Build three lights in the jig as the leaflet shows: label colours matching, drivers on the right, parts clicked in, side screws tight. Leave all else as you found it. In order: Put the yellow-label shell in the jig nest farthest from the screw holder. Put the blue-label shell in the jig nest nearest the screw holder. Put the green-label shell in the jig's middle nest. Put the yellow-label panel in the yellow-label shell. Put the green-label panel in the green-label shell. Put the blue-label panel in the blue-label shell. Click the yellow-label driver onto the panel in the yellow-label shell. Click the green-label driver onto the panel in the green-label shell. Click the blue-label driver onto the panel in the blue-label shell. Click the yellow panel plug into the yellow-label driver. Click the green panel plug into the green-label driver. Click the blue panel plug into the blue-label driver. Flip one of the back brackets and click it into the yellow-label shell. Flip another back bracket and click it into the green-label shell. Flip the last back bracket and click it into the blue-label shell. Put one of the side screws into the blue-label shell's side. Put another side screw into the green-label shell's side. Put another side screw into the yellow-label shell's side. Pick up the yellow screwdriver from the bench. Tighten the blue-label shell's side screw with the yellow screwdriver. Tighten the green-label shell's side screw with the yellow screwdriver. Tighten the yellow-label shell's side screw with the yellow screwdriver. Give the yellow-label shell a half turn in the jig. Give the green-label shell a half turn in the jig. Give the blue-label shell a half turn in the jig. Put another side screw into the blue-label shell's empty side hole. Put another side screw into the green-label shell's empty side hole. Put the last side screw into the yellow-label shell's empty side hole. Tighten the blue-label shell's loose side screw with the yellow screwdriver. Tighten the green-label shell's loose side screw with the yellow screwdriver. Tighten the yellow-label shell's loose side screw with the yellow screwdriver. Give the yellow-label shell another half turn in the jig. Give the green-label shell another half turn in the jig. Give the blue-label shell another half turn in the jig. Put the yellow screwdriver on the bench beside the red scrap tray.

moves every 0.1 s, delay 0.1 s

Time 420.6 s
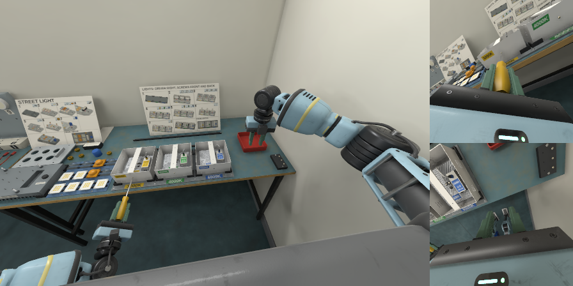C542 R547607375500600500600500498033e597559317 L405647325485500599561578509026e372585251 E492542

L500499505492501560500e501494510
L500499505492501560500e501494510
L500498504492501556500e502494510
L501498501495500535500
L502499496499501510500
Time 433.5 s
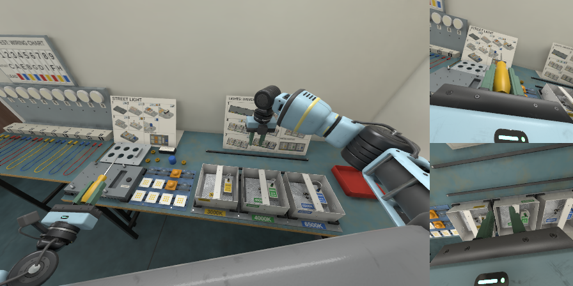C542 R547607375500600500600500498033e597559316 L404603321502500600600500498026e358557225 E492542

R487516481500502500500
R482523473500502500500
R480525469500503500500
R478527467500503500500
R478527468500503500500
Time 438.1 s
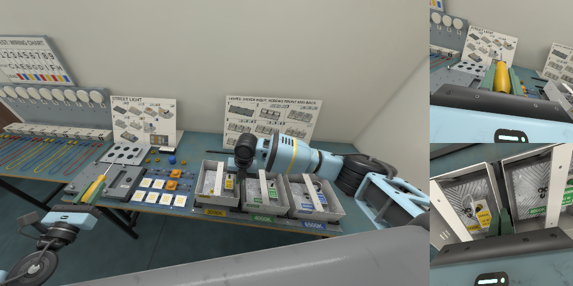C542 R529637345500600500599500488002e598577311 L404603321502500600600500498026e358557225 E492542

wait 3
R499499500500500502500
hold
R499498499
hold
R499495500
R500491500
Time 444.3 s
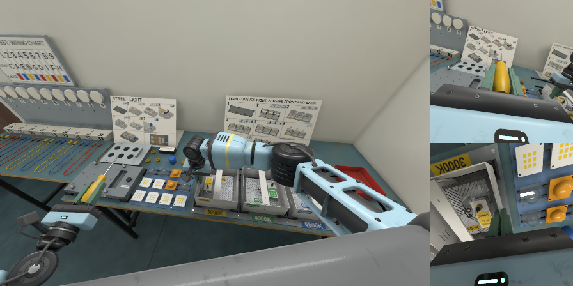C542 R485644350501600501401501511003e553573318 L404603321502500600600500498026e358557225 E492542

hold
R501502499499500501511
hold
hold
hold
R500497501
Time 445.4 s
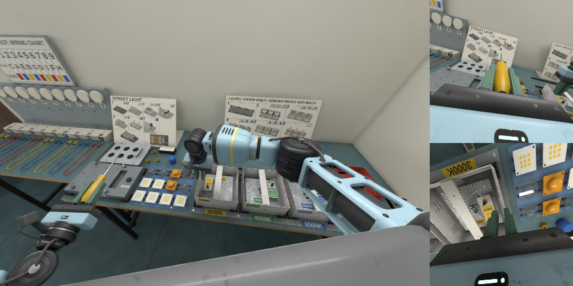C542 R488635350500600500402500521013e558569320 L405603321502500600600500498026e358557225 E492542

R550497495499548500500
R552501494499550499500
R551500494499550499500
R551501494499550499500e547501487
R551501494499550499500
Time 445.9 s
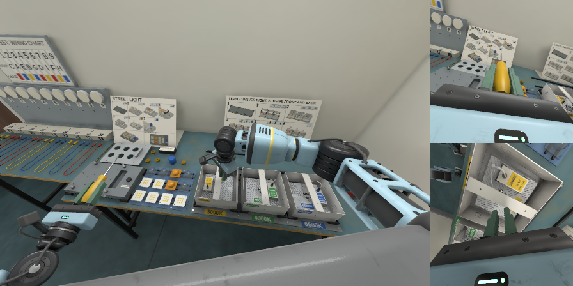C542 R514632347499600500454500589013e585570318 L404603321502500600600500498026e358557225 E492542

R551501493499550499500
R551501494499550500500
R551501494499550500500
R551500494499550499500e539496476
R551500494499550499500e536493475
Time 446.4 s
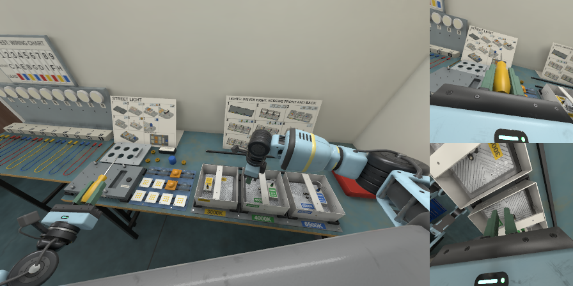C542 R544633343499600500552501585013e613570304 L404603321502500600600500498026e358557225 E492542

R550501494500550499500e535493472
R550500494500550500500e532492470
R549501494499549500500e529492471
R542500495499541500500e523492475
R531501496500531500500e516493482
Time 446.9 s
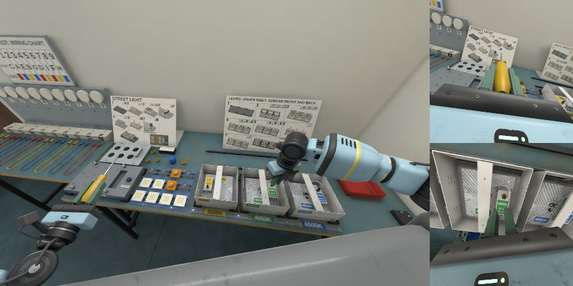C542 R569633340500600500598500517013e628566292 L404603321502500600600500498026e358557225 E492542

R516500499500517500500
R505501499
hold
hold
hold
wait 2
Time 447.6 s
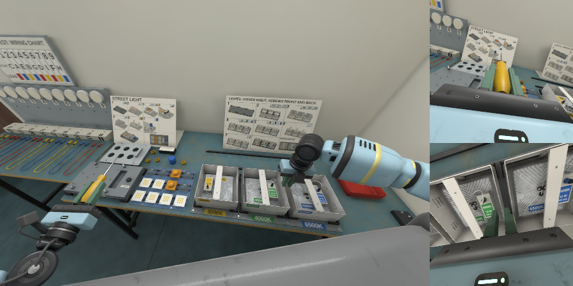C542 R577633339499600500599501488013e632564286 L404603321502500600600500498026e358557225 E492542

R499500501
hold
hold
hold
R501511500500500499500
R502523499
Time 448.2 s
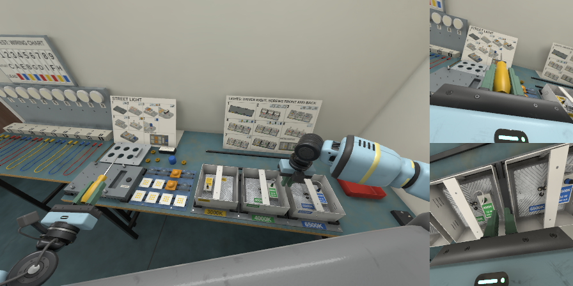C542 R577635339500600500599500488013e632565287 L404603321502500600600500498026e358557225 E492542

R501528499
R500524500501500500500
R500514500
hold
hold
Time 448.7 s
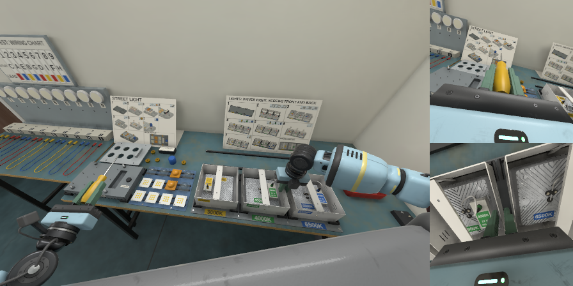C542 R578644339500600500599500488013e630569287 L405603321502500600600500498026e358557225 E492542

R500500500500500500487
R500500500
hold
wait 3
R500496500
R500491500
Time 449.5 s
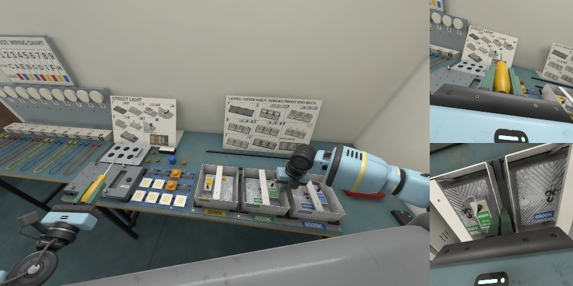C542 R578644339501600500599499489002e630569287 L404603321502500600600500498026e358557225 E492542

R500482500
R500474500
R500468500
R499463500
R499465500
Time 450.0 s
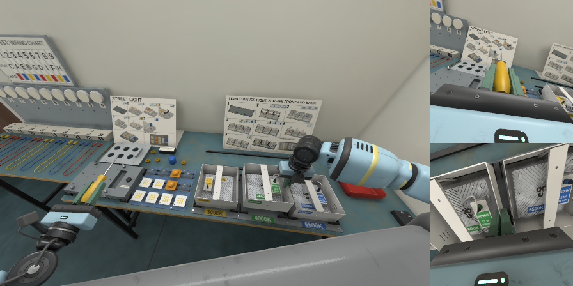C542 R578633339502600500599498489002e632566286 L404602321502500600600500498026e358557225 E492542

R499471502500499501500
R499481509500489501500
R498489517500478502500
R497495523500470502500e491498513
R494497526501466502500e488499516
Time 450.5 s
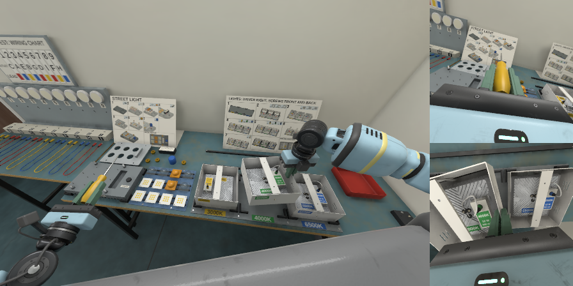C542 R577622344501600499599499512002e631562288 L404603321502500600600500498026e358557225 E492542

R489499528501462501500e483501519
R484499528500458501500e479503522
R477498527500454501500e477502523
R472500523499453501500e475503523
R467498518500451502500e474501522
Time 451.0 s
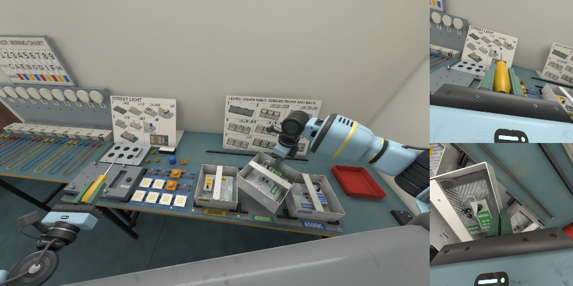C542 R567622360502600500554499584002e618563302 L404603321502500600600500498026e358557225 E492542

R464498512499450502500e474501520
R462499505499449501500e475501518
R461499498499449500500e477500515
R463498491499450500500e481499511
R466498485499453501500e485499509
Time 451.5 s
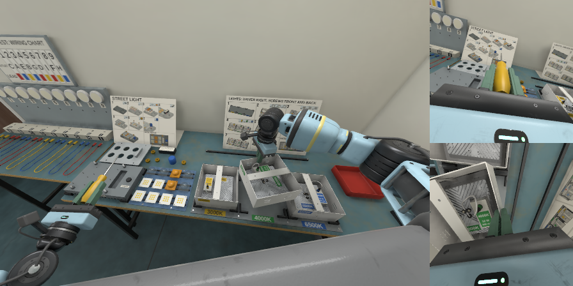C542 R549622363501600501470499595002e608564310 L404603321502500600600500498026e358557225 E492542

R471499479498455501500e490500506
R476498476498457500500e493499504
R482497475498460499500e496498502
R487499475499463499500e499498501
R491499477499468499500
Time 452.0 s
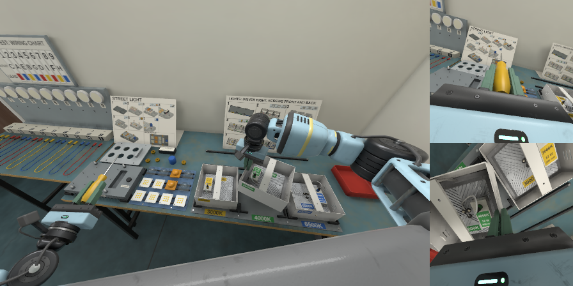C542 R536622351500600500410500543002e603564313 L404603321502500600600500498026e358557225 E492542

R495500480499474498500
R498508488499486498500
R500518496
R501526499500500499500
R500529500500499498500
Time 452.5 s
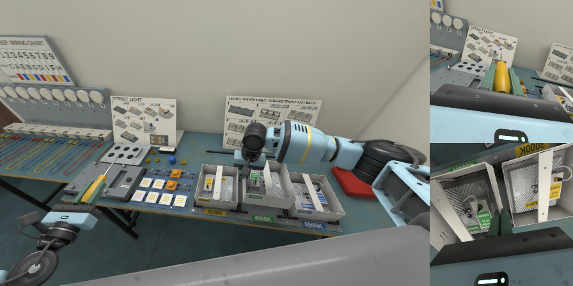C542 R534628344500600499401500513002e603565312 L404603321502500600600500498026e358557225 E492542

R500524500
R500516500
hold
R501501499
hold
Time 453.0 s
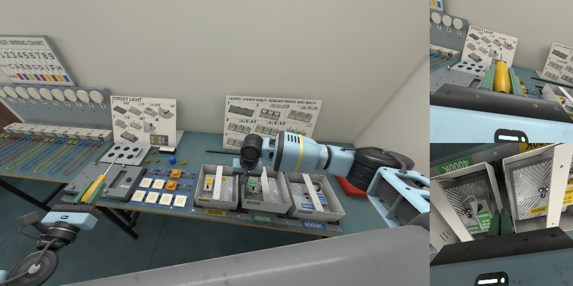C542 R534638344500600499401500512002e602571311 L404603321502500600600500498026e358557225 E492542

hold
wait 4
R501498499501500498500
hold
hold
hold
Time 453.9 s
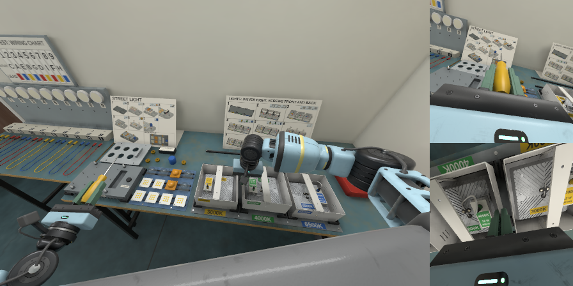C542 R534638344501600500401501512002e602570311 L404603321502500600600500498026e358557225 E492542

R501504500
R501509500
R501511499
R501509500
R500508500
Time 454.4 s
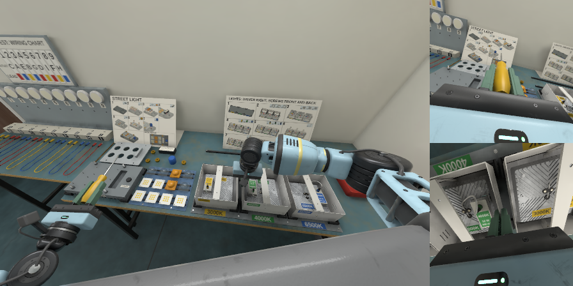C542 R534642344501600500401501512002e602572310 L404603321502500600600500498026e358557225 E492542

R500507499
R501504499
hold
hold
R501502500500500501511
hold
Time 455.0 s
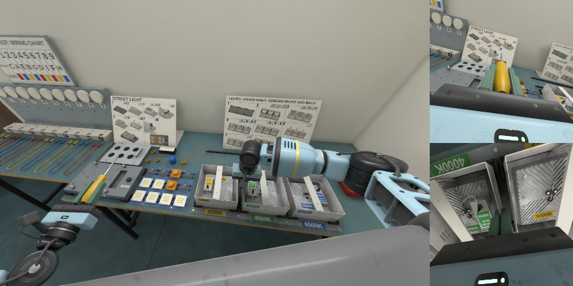C542 R534645344501600500401501512002e602574310 L404603321502500600600500498026e358557225 E492542

hold
hold
R499491500
R499474500e503486504
R509467499500509500500
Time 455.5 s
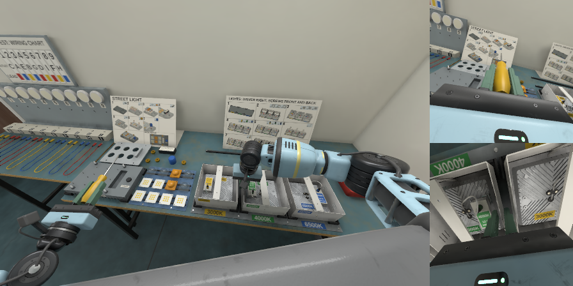C542 R534644344500600500401500512013e602573310 L404603321502500600600500498026e358557225 E492542

R526473497500525500500
R541484495499538500500
R548493495500545500500
R551499494500549500500
R551501494499550500500e534492471
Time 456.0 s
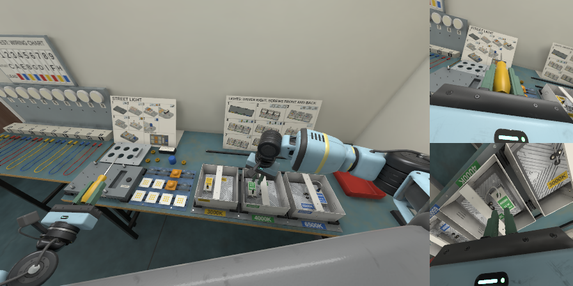C542 R550632342500600500419500558013e615567303 L404603321503500600600500497026e358557225 E492542

R550501494499550500500e531490471
R550500494500550500500e528490470
R551501493500550499500e526490469
R551500494500549500500e523488470
R552501494499549500500
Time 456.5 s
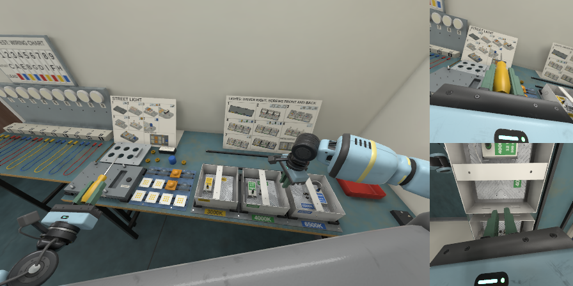C542 R577632339500600500500500600013e632562287 L404603321502500600600500498026e358557225 E492542

R551500494500550500500
R551500494500550500500
R551500494500549500500
R551501494500549500500
R550500494500549500500
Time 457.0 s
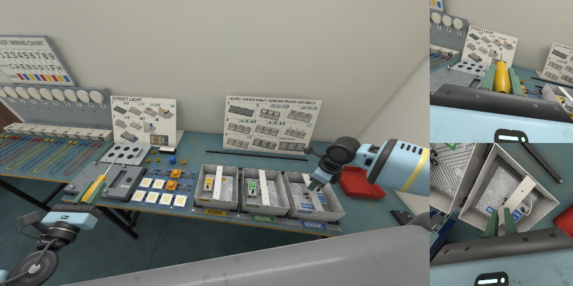C542 R605633336500600500580500560013e642556271 L404603321502500600600500498026e358557225 E492542

R546500494500545500500
R537500496500536500500
R524501497500524500500
R510500499500510500500
hold
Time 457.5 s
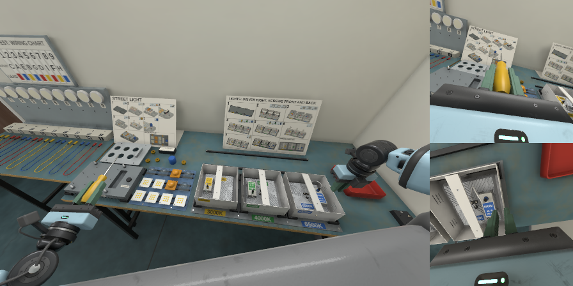C542 R627633333500600500600500491013e645551263 L404603321502500600600500498026e358557225 E492542

hold
R500500500
hold
hold
R501512500500501500500
R501524499
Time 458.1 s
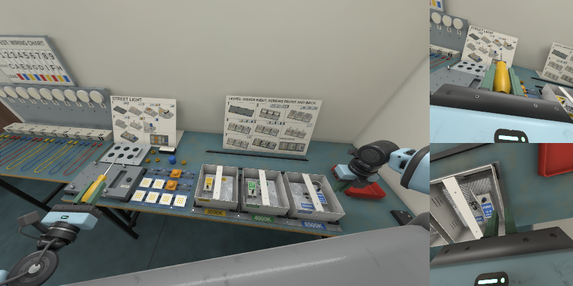C542 R627633333500600500599500489013e645551263 L404603321502500600600500498026e358557225 E492542

R501528499
R500524500
R500514500
hold
hold
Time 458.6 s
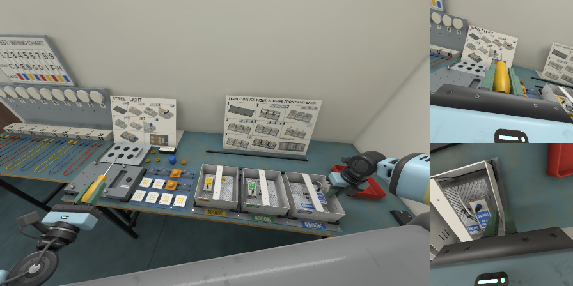C542 R627645333500600500599500488013e644555266 L404603321502500600600500498026e358557225 E492542

R501500500500500500487
hold
R500500500
hold
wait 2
R501496500
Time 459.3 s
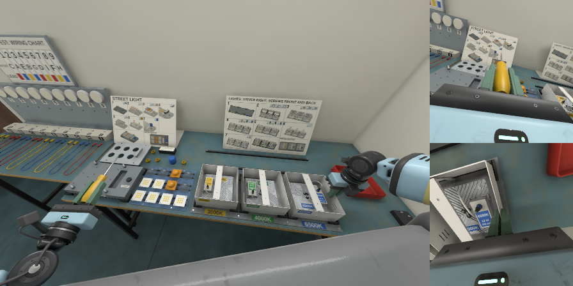C542 R627645333500600500599500488002e644555266 L404603321502500600600500498026e358557225 E492542

R501491500
R501482500
R502474500
R501467501
R499461501
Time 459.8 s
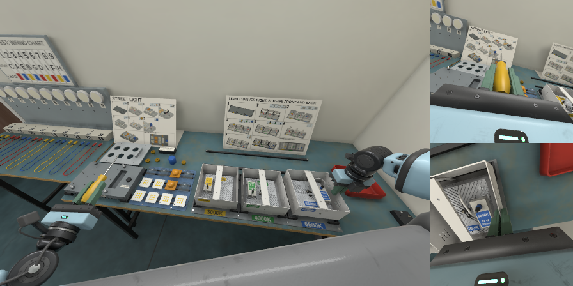C542 R628635332501600500599499488002e645552263 L404603321502500600600500498026e358557225 E492542

R499464501
R499471501500499501500
R499481508500489501500
R499488517500478501500
R497495523500470502500
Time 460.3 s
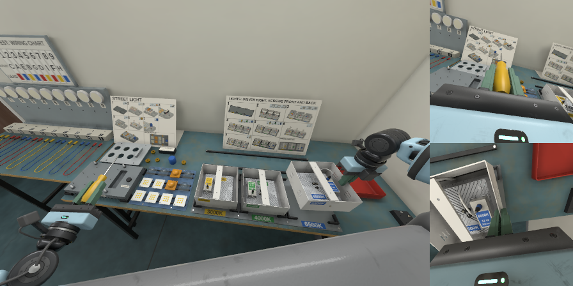C542 R628622335501600500600499500002e646549262 L404603321502500600600500498026e358557226 E492542

R494498527500466502500e492509523
R489499528500462501500e490508526
R484498529501458501500
R477499526500455501500
R472499523500453501500
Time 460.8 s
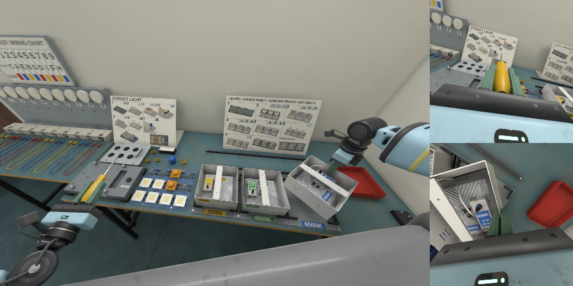C542 R622622350501600500575499566002e641554274 L404603321502500600600500498026e358557225 E492542

R467499518500451501500
R464499513499450501500
R462499505499449501500
R461498498498450501500e492501512
R463498490498451501500e495499508
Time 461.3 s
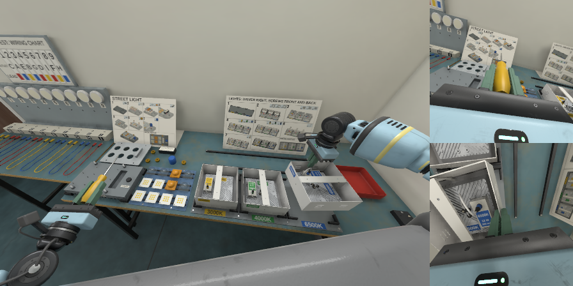C542 R602622356501600501480499598002e634559286 L404603321502500600600500498026e358557225 E492542

R466498485498452501500e497500504
R472499480498455500500
R476499476498457500500
R482499474498460500500
R486498475499463499500
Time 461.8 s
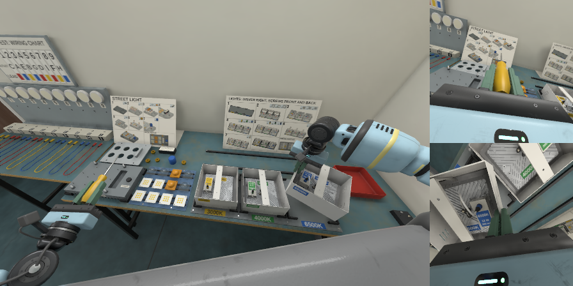C542 R588622347499600500417500555002e634559286 L404603321502500600600500498026e358557225 E492542

R491498477499468499500
R495500480499474499500
R498508488499485499500
R500517496
R500526500500500498500e498505503
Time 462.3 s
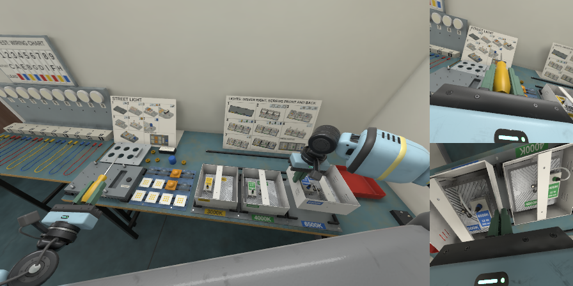C542 R584625338499600499401499512002e636559282 L404603321502500600600500498026e358557226 E492542

R500529500
R500524500
R500515499
R501506500
R501501500
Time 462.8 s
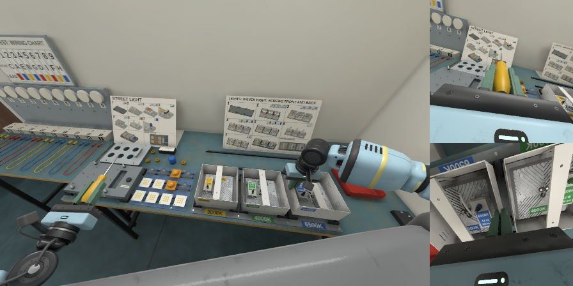C542 R584638338499600499401500513002e635562283 L404603321502500600600500498026e358557225 E492542

hold
hold
R500498499500499498500
hold
R500498500500500498500
hold
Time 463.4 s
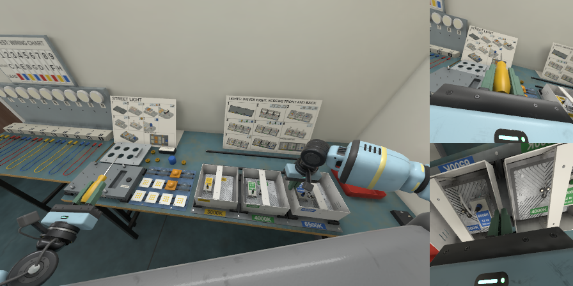C542 R584638338500600499401500512002e635562283 L404603321502500600600500498026e358557225 E492542

R500499500
R502503501
R503508502
R502510501
R500510500
R500510499
